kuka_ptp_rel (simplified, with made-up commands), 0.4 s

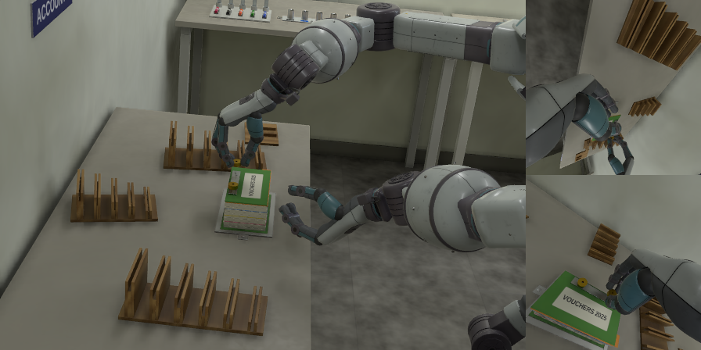R joints 112 41 -88 107 50 -75 71, 786 -91 122, -1 0 -100, 100 0 -1, 14, tips 23 40 153, 34 73 155, 8 74 154. L joints 127 68 -126 136 1 -37 -103, 655 165 150, 80 -59 12, -18 -5 98, 22, tips 21 -37 153, 30 -80 155, 6 -79 155. Torso joints 405. Base. Camera 709 1671 907, 1 -91 -42, -100 -5 8

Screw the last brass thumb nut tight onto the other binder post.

R: PTP_REL {A1 -0.27, A2 0.06, A3 -0.06, A4 -0.10, A5 -0.26, A6 0.25, A7 -0.01}
R: GRIP(0.2)
